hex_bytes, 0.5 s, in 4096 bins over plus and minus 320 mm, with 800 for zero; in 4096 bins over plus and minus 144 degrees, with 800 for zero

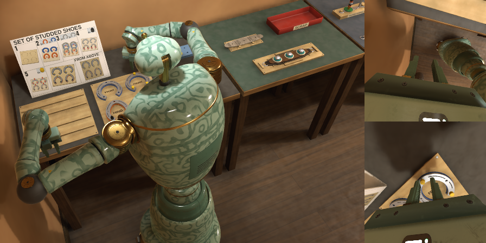R -261 1241 1414, -1 100 1, 99 1 -12, 26. L -547 1178 825, 1 100 0, 92 -1 38, 35. Base. Camera 1303, -1 77 64, 100 1 0

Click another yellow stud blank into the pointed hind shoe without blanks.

A1CA4F7C6800800800C41800800800800800800AF2800800800
